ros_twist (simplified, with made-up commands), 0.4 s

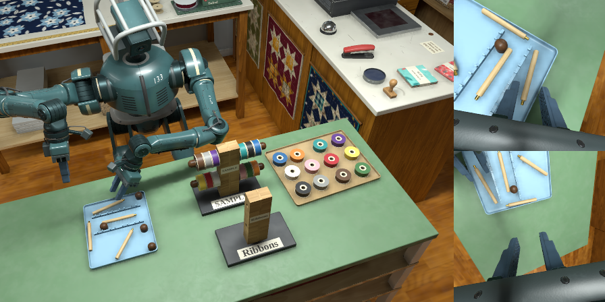R 498 -303 254, 34 -10 -93, 94 5 34, 32. L 454 -183 64, 13 -55 -82, -96 -29 4, 33. Base. Camera 1420 -85 1219, -65 21 -73, 31 95 -1

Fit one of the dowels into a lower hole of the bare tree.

right_twist: {linear: {x: 0.000, y: 0.000, z: 0.000}, angular: {x: 0.00, y: 0.00, z: 0.00}}
right_gripper: {position: 0.032}
left_twist: {linear: {x: 0.008, y: -0.031, z: -0.009}, angular: {x: 0.02, y: -0.07, z: -0.12}}
left_gripper: {position: 0.033}
cmd_vel: {linear: {x: 0.000, y: 0.000}, angular: {z: 0.000}}
